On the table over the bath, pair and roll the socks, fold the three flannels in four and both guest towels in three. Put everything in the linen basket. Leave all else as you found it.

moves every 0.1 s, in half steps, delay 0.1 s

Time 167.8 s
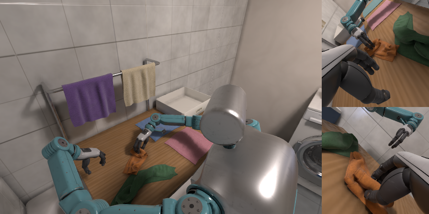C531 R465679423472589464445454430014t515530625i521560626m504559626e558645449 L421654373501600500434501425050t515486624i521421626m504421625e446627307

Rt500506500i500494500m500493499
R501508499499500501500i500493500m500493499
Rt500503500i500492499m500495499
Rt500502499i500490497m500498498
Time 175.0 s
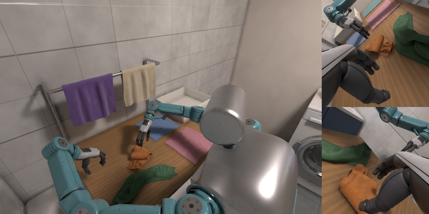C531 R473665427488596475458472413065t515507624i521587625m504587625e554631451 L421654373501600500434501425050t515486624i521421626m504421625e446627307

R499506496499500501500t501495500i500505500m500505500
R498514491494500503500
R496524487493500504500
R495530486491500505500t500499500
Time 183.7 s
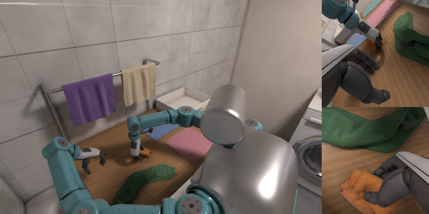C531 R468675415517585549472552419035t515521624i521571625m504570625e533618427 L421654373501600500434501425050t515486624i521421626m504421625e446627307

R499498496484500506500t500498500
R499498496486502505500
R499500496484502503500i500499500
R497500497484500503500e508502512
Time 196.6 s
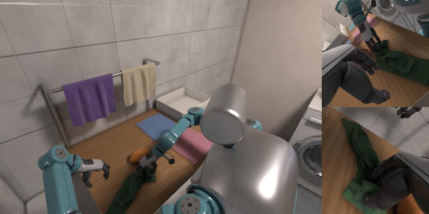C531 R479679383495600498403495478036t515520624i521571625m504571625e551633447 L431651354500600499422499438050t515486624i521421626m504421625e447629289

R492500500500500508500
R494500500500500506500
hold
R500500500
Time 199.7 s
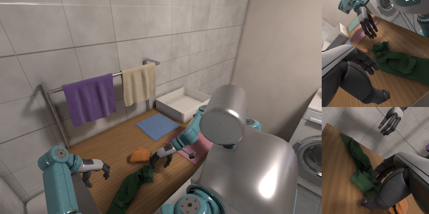C531 R494670387471595493407470477050t515515625i521579625m504579625e570636459 L431651354500600499422499438050t515486624i521421626m504421625e447629289

R466518495497494508500
R472524496498494510500
R478530496498494510500
R486532496
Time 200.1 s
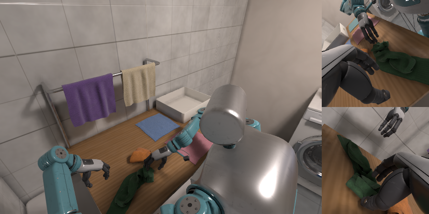C531 R487674386466593490410464474050t515515625i521579625m504580625e569641457 L431651354500600499422499438050t515486624i521421626m504421625e447629289

R493530498
R497524500
R499516501
R500508500
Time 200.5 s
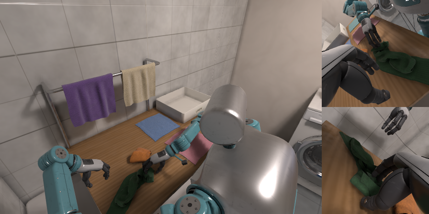C531 R486680386464593489411463473050t515515625i521579625m504579625e570645455 L431651354500600499422499438050t515486624i521421626m504421625e447629289

R500504500
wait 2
R497504500499500501500t500506500i500495500m500495500
R496506498498500504500
R494506500i500495500m500495500
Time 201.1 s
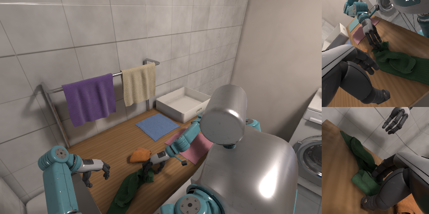C531 R485680386464592489412462473044t515518625i521577625m504577625e570646455 L431651354500600499422499438050t515486624i521421626m504421625e447629289

R494504500498500504500t500504500i500495500m500495500
R493504498498500504500t500504500i500495500m500495500
R495504497498502504500i500495500m500495500
R493504498498502504500t500503500i500495500m500495500e500504497
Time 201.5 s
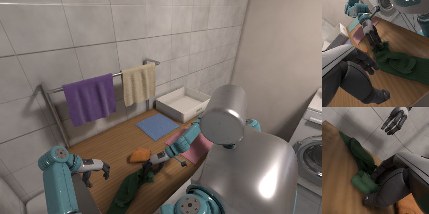C531 R484681385461591488413459474032t515524624i521571625m504571625e571648454 L431651354500600499422499438050t515486624i521421626m504421625e447629289

R494504500498500504500t500504500i500495500m500495500
R494504500500500506500i500495500m500495500
R495504497t500504500i500495500m500494500
R495504497498500504500t500503500i500495500m500494500
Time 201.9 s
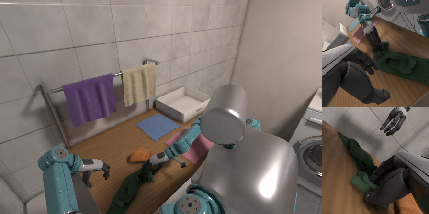C531 R483681385458590488414456474021t515528624i521565625m504564626e571648454 L431651354500600499422499438050t515486624i521421626m504421625e447629289

R493502498498500504500t500503500i500495500m500494500
R494502500498500504500t500503500i500494500m500494500
R494502500498500504500t500503501i500494500m500494500
R497502500t500504500i500494499m500494499
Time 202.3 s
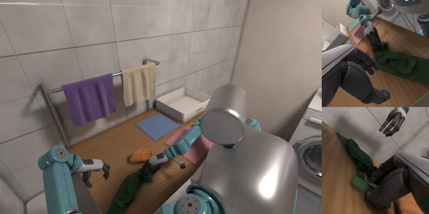C531 R482681385456589486415454475011t515532624i521559626m504557626e571650453 L431651354500600499422499438050t515486624i521421626m504421625e447629289

Rt500505500i500493499m500494499
Rt500507499i500493499m500494499
Rt500502499m500494499
Ri499493498m500493499
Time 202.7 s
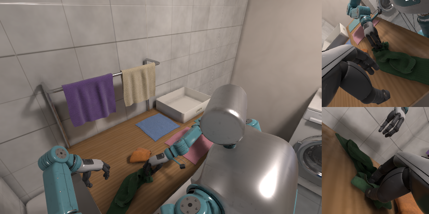C531 R481681385455588486415453475005t515533625i522555626m504553627e571650453 L431651354500600499422499438050t515486624i521421626m504421625e447629289

Rt500507498i499495498m501497498
R500504500t501512497i499493497m501496497
Rt501513497
hold
R500500500501500499500
R505496503503500495500
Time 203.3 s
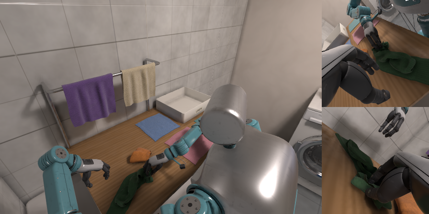C531 R481681385455588486415453475004t515534625i521554626m504553626e571650453 L431651354500600499422499438050t515486624i521421626m504421625e447629289

R511490506503498489500
R516482509505498482500
R522480510508498476500
R529482512509496474500
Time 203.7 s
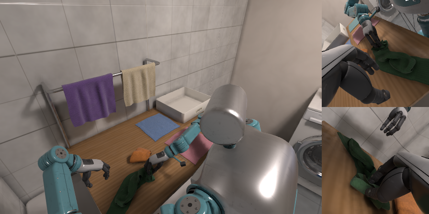C531 R484679386464593489412462473004t515534625i521553626m504553626e569641456 L431651354500600499422499438050t515486624i521421626m504421625e447629289

R532484515508496476500
R533488516508496479500
R535492515507494481500
R535492515507494481500
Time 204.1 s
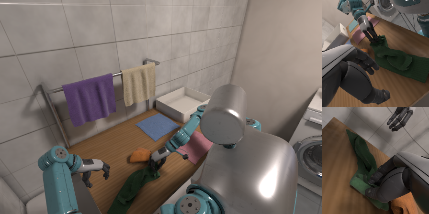C531 R492676389480598494408479468004t515534625i521553626m504552626e568631459 L431651354500600499422499438050t515486624i521421626m504421625e447629289

R532492515507494481500e501454510
R529494514508494476500
R525494513510494472500
R512490505511490474500
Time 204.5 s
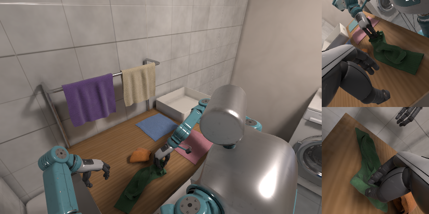C531 R499675392496600499407496463004t515534625i521553626m504552626e567622460 L431651354500600499422499438050t515486624i521421626m504421625e447629289

R499490499513488475500
R488490492514486474500
R482490489514486474500
R480492486513486475500
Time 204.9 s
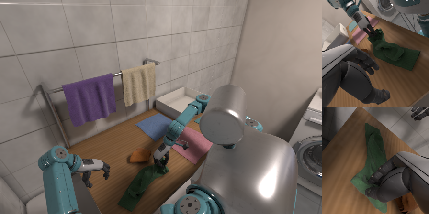C531 R500673392515598509412518455003t515534625i521553625m504552626e557614455 L431651354500600499422499438050t515486624i521421626m504421625e447629289

R478494485513486475500
R477494486514486477500
R475496484514484477500
R476502482514482480500
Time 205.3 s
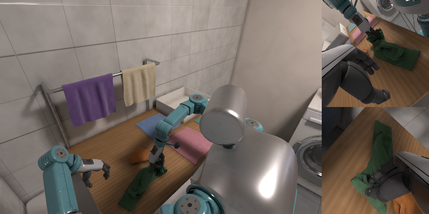C531 R496671390531593521422538449003t515535625i521552625m504552626e546611445 L431651354500600499422499438050t515486624i521421626m504421625e447629289

R473506481514480482500
R473508481515478484500
R473510481512478487500
R476512482506484495500e474524459
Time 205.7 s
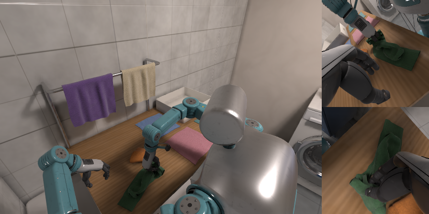C531 R490672386539585536437553443002t516534625i521552625m504551626e536612432 L431651354500600499422499438050t515486624i521421626m504421625e447629289

R480514486500490503500
R484512491498494504500
R489510494497496503500
R495506497
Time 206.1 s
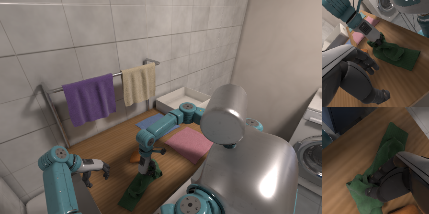C531 R486675384537584539442554439002t516535625i521552625m504551626e534615429 L431651354500600499422499438050t515486624i521421626m504421625e447629289

hold
hold
hold
R499500499496500504500t500510497i499495498m500497498
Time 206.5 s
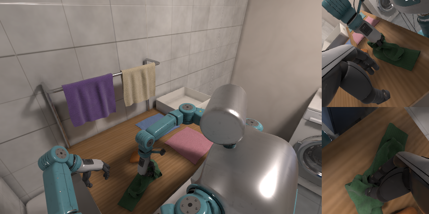C531 R485675384536585538442553438002t516535625i521552625m504551626e534616429 L431651354500600499422499438050t515486624i521421626m504421625e447629289

R497498497490502509500t500504498i500501499m500503499
R497498497488502511500t499494499i500512500m500514500
R496498498489502512500t499488499i500518500m500515499
R496500498488502513500t499486500i500517500m500516500
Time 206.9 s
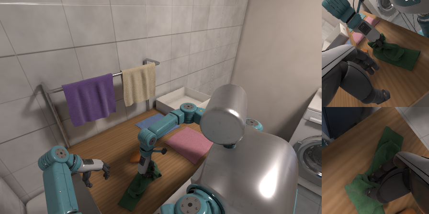C531 R485675383530590531437543435018t515530624i521563625m504563625e536617433 L431651354500600499422499438050t515486624i521421626m504421625e447629289

R499500499487502512500t500492500i500509500m500509500
R499500499488502511500
R497498497488502511500
R496498496487502512500
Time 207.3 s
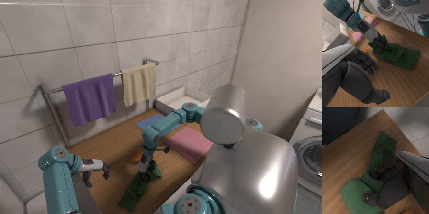C531 R484675382522595522433532433035t515522624i521572625m504572625e540620438 L431651354500600499422500438050t515486624i521421626m504421625e447629289

R497500497488502511500
R499500499493500507500
R500500500
R500500500500500500500
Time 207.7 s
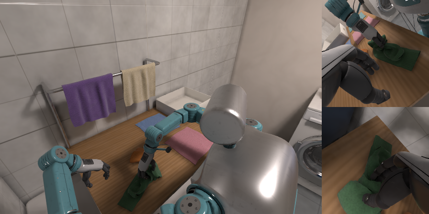C531 R483675381517597517431524432035t515521624i521572625m504572625e542622441 L431651354500600499422499438050t515486624i521421626m504421625e447629289

hold
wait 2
R500488500497500503500t500494500i500506500m500507500
R501474501493500507500t500488500i500512500m500512500
R503460503488500513500i500511500m500511500
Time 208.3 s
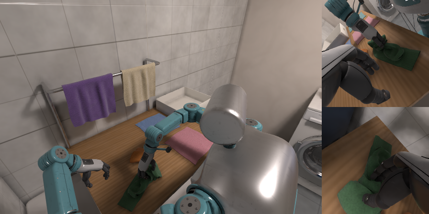C531 R483673381516598515431522431042t515518624i521575625m504576625e543621442 L431651354500600499422499438050t515486624i521421626m504421625e447629289

R505456506483500517500e531492534
R515458516480500520500
R527468527478500520500
R536480535478500520500
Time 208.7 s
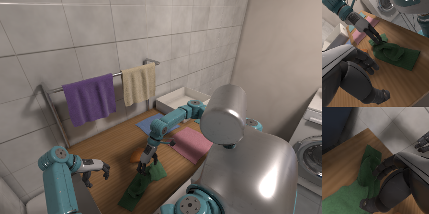C531 R485665383502600503429504430059t515510624i521584625m504584625e553622451 L431651354500600499422500438050t515486624i521421626m504421625e447629289

R540492539478500520500
R536506537482500519500
R531516531485500516500
R523518523487500512500
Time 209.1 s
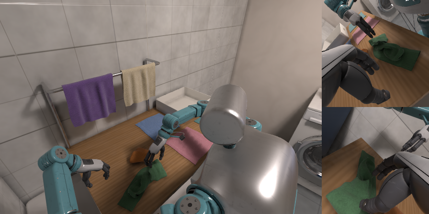C531 R492664390487599488430483431060t515510624i521584625m504584625e570629460 L431651354500600499422500438050t515486624i521421626m504421625e447629289

R513514515491500508500
R505508506
hold
hold
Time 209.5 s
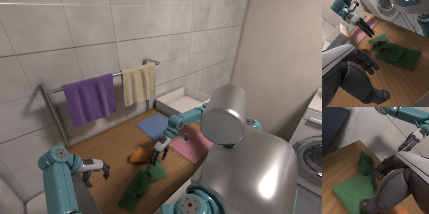C531 R495666393482597483431476432060t515510624i521584625m504584625e575632462 L431651354500600499422500438050t515486624i521421626m504421625e447629289

hold
R504506502497506503500
R507512505496512504500
R511520506494518508500
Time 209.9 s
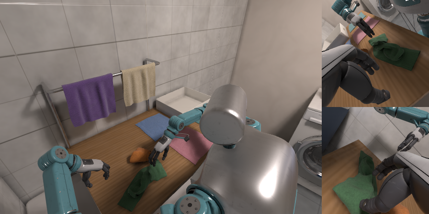C531 R495667393480596482428473435060t515510624i521584625m504584625e578634462 L431651354500600499422499438050t515486624i521421626m504421625e447629289

R511526506491524511500
R511530503489526512500
R507532502491524511500
R501536499495514507500
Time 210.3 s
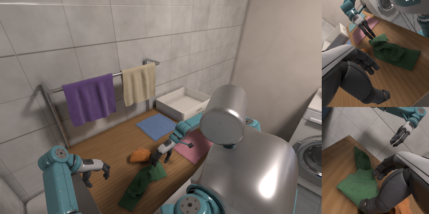C531 R497673394469593480421464451060t515510624i521584625m504584625e586643461 L431651354500600499422500438050t515486624i521421626m504421625e447629289

R497538497
R496530498
R496520498
hold
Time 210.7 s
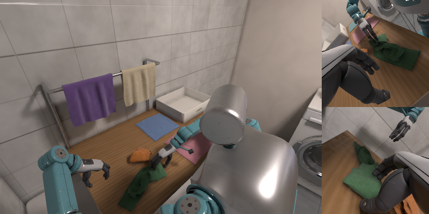C531 R496680393468593481420462453060t515510624i521584625m504584625e587648460 L431651354500600499422499438050t515486624i521421626m504421625e447629289

hold
Rt500499501
hold
Rt500504500i500497500m500497500
R497504500499500501500t500505500i500495500m500495500
R496506498498500504500i500495500e500502500
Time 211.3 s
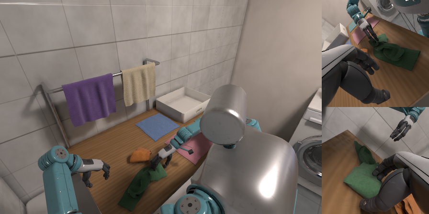C531 R496680393468593480420462453054t515513624i521581625m504582625e587648460 L431651354500600499422499438050t515486624i521421626m504421625e447629289

R495504497t500504500i500495500m500495500
R495504497497500503500t500504500i500495500m500495500
R495506497497500503500i500495500m500495500
R496504498498500504500t500504500i500495500m500495500
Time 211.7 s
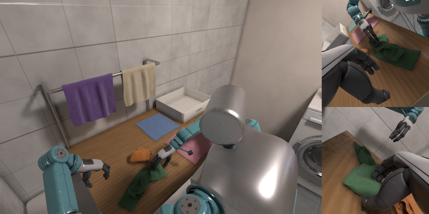C531 R495680393466592479421460453043t515518624i521575625m504575625e587648460 L431651354500600499422499438050t515486624i521421626m504421625e447629289

R495504497498500504500t500503500i500495500m500495500
R495506497t500503500i500495500m500495500
R495506497497500503500t500503500i500495500m500495500
R495504497498500504500t500503500i500495500m500495500
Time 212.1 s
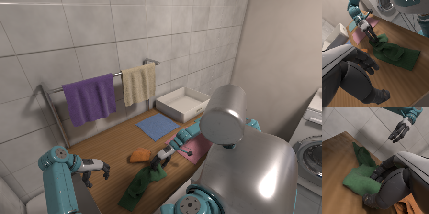C531 R494680392464591478422458454032t515522624i521569625m504569625e587649459 L431651354500600499422499438050t515486624i521421626m504421625e447629289

R495504497498500504500t500503500i500495500m500495500
R495506497497500503500t500503500i500495500m500495500
R495506497497500503500i500495500m500495500
R495506497498500504500t500503501i500495500m500495500
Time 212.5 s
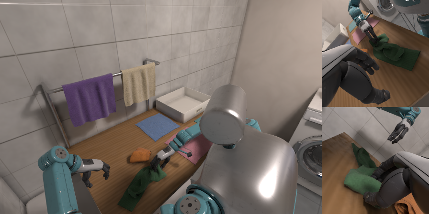C531 R493681391462589477423455454021t515527624i521563625m504563625e587651458 L431651354500600499422499438050t515486624i521421626m504421625e447629289

R495504497498500504500i500495500m500495500
R496506498t500503501i500495500m500495500
R497506500499500501500t500504500i500494500m500495500
R497504500t500505500i500494500m500495500
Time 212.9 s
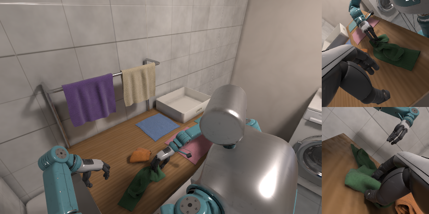C531 R492681391460588476424453455012t515531624i521557626m504558626e587652458 L431651354500600499422499438050t515486624i521421626m504421625e447629289

Rt500505500i500493500m500494500
Rt500505500i500492499m500494499
R500504500t500501500i500491498m500493499
Rt500501499i499495498m500493499
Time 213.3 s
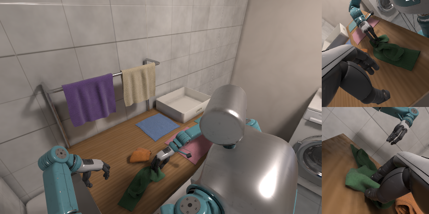C531 R492681391459588476424453455007t515532625i522553626m504554627e587652458 L431651354500600499422499438050t515486624i521421626m504421625e447629289

Rt500504499i499495499m500497499
Rt500510498i499494498m500497498
Rt501514497i499492497m501496497
R501502501503500497500
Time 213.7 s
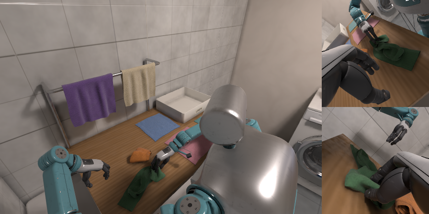C531 R492681391459588476424453455006t515532625i521552626m504553627e587652458 L431651354500600499422499438050t515486624i521421626m504421625e447629289

R503496506505500493500
R507488507508500488500
R512482513512498481500
R516478515514496477500
